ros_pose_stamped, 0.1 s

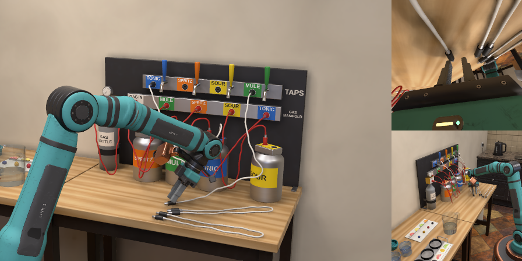R 506 -445 815, -20 53 -82, -94 -34 0, 24. Camera -1216 -551 1493, 97 2 -24, 2 -100 3
pose: {position: {x: 0.5061, y: -0.4447, z: 0.8151}, orientation: {x: -0.782, y: 0.548, z: 0.245, w: 0.171}}
gripper: {position: 0.0239}

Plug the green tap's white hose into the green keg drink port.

pose: {position: {x: 0.5176, y: -0.4483, z: 0.8018}, orientation: {x: -0.782, y: 0.548, z: 0.244, w: 0.171}}
